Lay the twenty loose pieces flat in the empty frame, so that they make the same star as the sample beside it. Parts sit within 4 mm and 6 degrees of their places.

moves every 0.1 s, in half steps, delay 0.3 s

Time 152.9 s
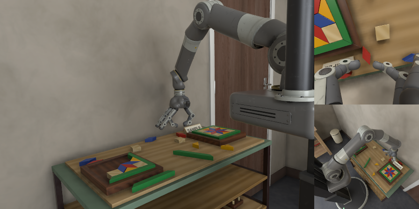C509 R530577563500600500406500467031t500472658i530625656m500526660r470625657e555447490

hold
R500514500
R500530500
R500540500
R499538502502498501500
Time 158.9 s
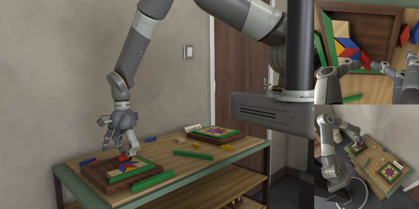C509 R466577460499600501438498578021t500476658i530611667m500520660r470611667e520438413

R500510500
R501510503
R500510500
R500510500
R500510500
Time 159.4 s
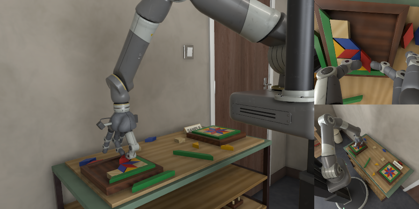C509 R466579460500600500438500578021t500476658i530611667m500520660r470611667e519440414

R503510499
R504506498
R507502497
R507500497
hold
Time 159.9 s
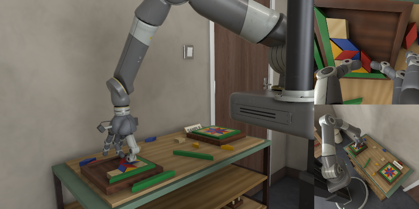C509 R466582460500600500438500578021t500476658i530611667m500520660r470611667e518442415

hold
hold
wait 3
Rt500501499m500498500
Rt500501500m500499500
Rt500499500m500501500
